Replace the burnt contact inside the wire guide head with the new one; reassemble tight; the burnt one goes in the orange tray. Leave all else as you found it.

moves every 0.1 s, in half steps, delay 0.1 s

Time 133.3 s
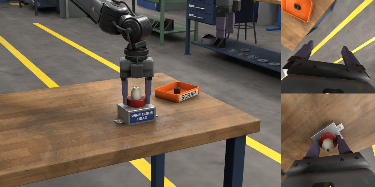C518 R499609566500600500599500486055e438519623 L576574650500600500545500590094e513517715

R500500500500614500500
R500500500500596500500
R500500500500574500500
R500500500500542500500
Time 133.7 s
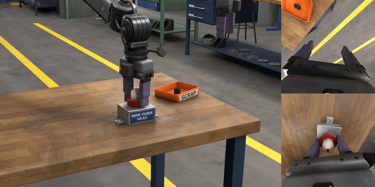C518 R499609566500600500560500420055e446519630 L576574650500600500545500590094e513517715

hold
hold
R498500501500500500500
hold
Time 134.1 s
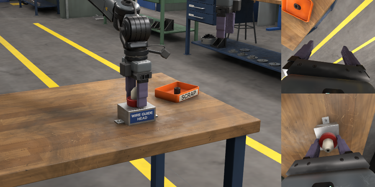C518 R499609566500600500549500413055e447519630 L576574650500600500545500590094e513517715

L498500501
hold
R498500501500498500510 L498500501
R498500501500498500508
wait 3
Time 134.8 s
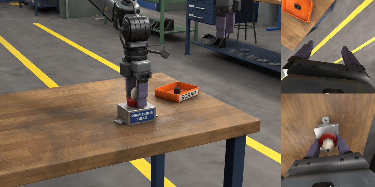C518 R499609566500600500549500413059e447519630 L576574650500600500545500590094e513517715

hold
R506498498500496500500
R504498499500474500500
R502498499498444501500
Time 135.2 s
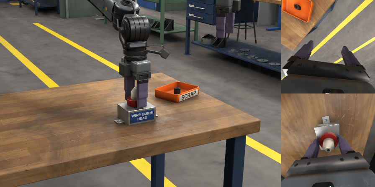C518 R499609566500600500552500415063e446519630 L576574650500600500545500590094e513517716

R502500499498416501500
R502500499500396500500
R500500500502386499500
R500500500502384499500
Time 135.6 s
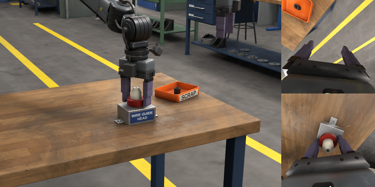C518 R500609566499600500594500467063e438519624 L576574650500600500545500590094e513517715

R499500498500384500500
R500500500500384500500e471496448
R500500500502384499500
R500500500502384499500
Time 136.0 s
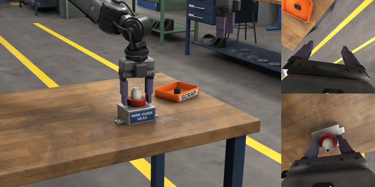C518 R499609566499600499585501553063e432518613 L575574650500600500545500590094e513517715

R502500499502384499500
R502500499502386499500
R502498499502386499500
R500498500500384500500
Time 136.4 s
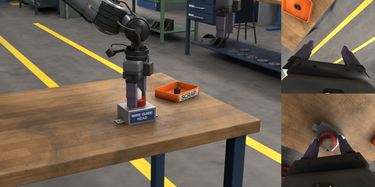C518 R500609566500600500512500599063e429515598 L576574650500600500545500590094e513517716

R499500498500384500500
R500502500502386499500
R500500500502386499500
R500498500500384500500
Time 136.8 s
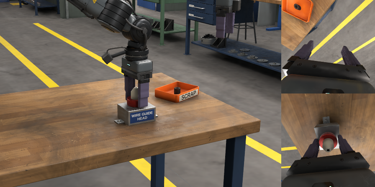C518 R500609566500600500430500572063e429509581 L576574650500600500545500590094e513517716

R500500500500384500500
R501500502500384500500
R500500500500384500500
R502500499502384499500
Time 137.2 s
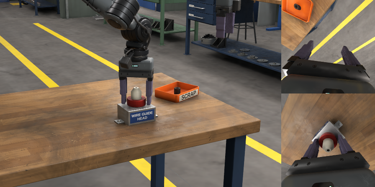C518 R499609567500600499400500491063e432502568 L576574650500600500545500590094e513517716

R502500499502384499500e521476466
R500498500500384500500
R500500500500384500500
R502500499500384500500
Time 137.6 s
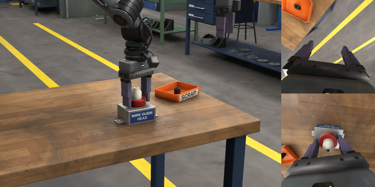C518 R499609567500600500445500417063e437496561 L575574650500600500545500590094e513517716

R500500500500384500500
R500500500500386500500
R500498500500400500500
R500498500500420500460
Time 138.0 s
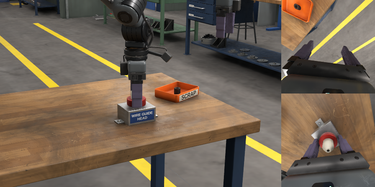C518 R500609566500600500528500404063e442491556 L575574650500600500545500590094e513517716

R498500501500452500460
R500500500500482500460
hold
R501500502500500500460
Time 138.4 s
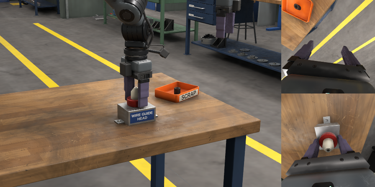C518 R499609566500600500556500417055e443490555 L576574650500600500545500590094e513517716

R501500502500500500490
R501500502500502500490
R501500502500524500490
R501500502500554500500e485514513
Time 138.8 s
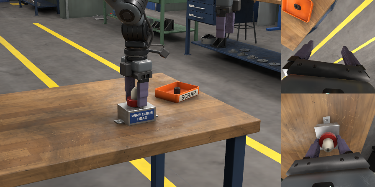C518 R499609566500600500549500413055e443490555 L576574650500600500545500590094e513517715

R501500502502582499500
R501500502502604499500
R501500502500614500500
R503500501500616500500
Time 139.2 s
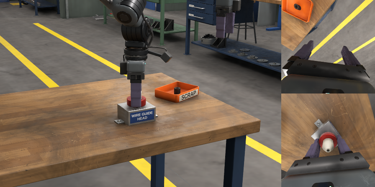C518 R499609566500600500478500402055e438495559 L575574650500600500545500590094e513517715

R503500501500616500500
R502500499500616500500e478528535
R502500499500616500500
R502500499499616498500
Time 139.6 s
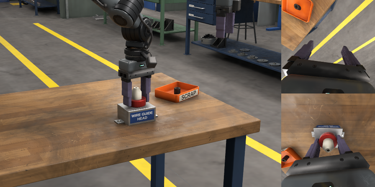C518 R499609566500600500411500455055e434500566 L575574650500600500545500590094e513517715

R502500499499616498500
R502500499500616500500
R502500499500616500500e484532554
R502500499500616500500
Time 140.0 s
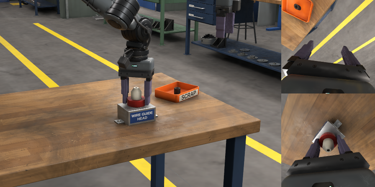C518 R499609566500600500409500541055e430507576 L575574650500600500545500590094e513517715

R500500500499614498500
R500500500499614498500
R500500500500616500500
R502500499500616500500e500528580
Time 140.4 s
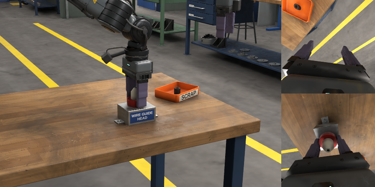C518 R500609566500600500474500597055e429513590 L576574650500600500545500590094e513518715

R500500500500614500500
R500500500500614500500
R500500500500616500500
R500500500500616500500
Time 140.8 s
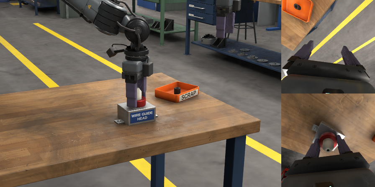C518 R499609566500600500558500581055e431518607 L576574650500600500545500590094e513517715

R500500500500614500500
R500500500500614500500
R500500500500616500500
R501500502500614500500
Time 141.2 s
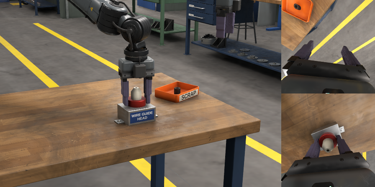C518 R499609566500600500600500507055e436519620 L576574650500600500545500590094e513518715

R501500502500600500500
R501500502500578500500
R501500502500546500500
R501500502500516500500
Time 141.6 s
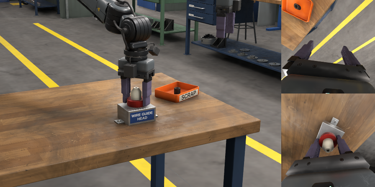C518 R499609566500600500586500449055e441519626 L576574650500600500545500590094e513518715

hold
hold
R501500502500512500500
R501500502500526500500
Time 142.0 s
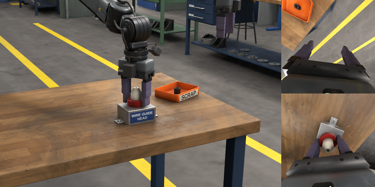C518 R499609566500600500583500445055e441519627 L576574650500600500545500590094e513518715

R501500502500532500500
R501500502500534500500
R500500500500534500500
R499500498500534500500
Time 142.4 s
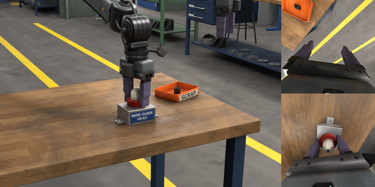C518 R499609566500600500567500426055e444519629 L576574650500600500545500590094e513518716

R500500500500532500500
R501500502500532500500
R500500500500524500500
hold
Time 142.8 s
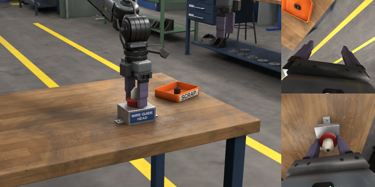C518 R499609566501600500552500414056e447519630 L576574650500600500545500590094e513518715

hold
R500500500499502503516
hold
R500500500500502500500
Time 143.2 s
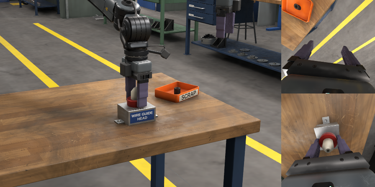C518 R499609566500600500551500414055e447519630 L576574650500600500545500590094e513518716

hold
hold
R502500499
R503488501
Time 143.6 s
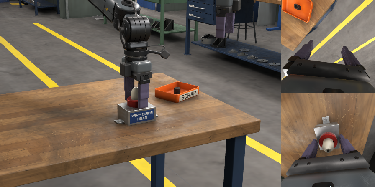C518 R499609566500600500550500414071e447519630 L576574650500600500545500590094e513518715

R501466502
R499448498
R499436498
R499430503500500500523
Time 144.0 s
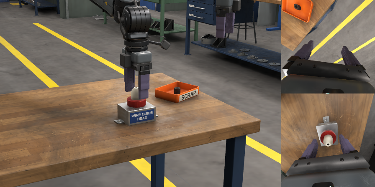C518 R499599566500600500550500414071e442519631 L576574650500600500545500590094e513518715

R494428506
R482432516
R471434526
R465440534
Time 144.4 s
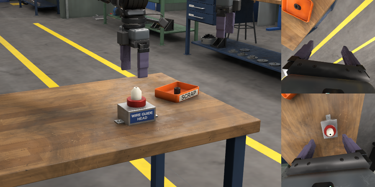C518 R496583570500600500550499414094e432518631 L576574650500600500545500590094e513518715

R465448534
R469460529e454486515
R477472520
R487484513
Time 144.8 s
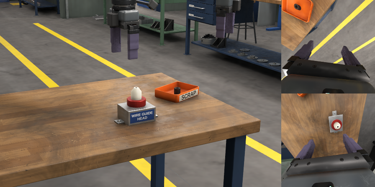C518 R489574576500600500550500414094e421515633 L575574650500600500545500590094e513517715

hold
R500498500
hold
R500500500
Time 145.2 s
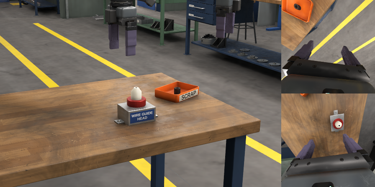C518 R489573577500600500550500414094e420515633 L576574650500600500545500590094e513517715

hold
hold
hold
hold
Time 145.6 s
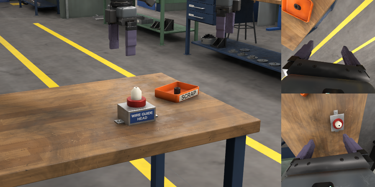C518 R489573577500600500550500414094e420515633 L576574650500600500545500590094e513517716

hold
hold
hold
hold
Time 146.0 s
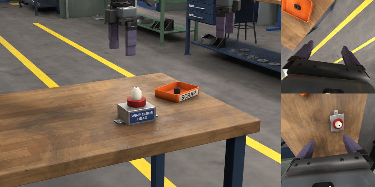C518 R489573577500600500550500414094e420515633 L576574650500600500545500590094e513517716

done
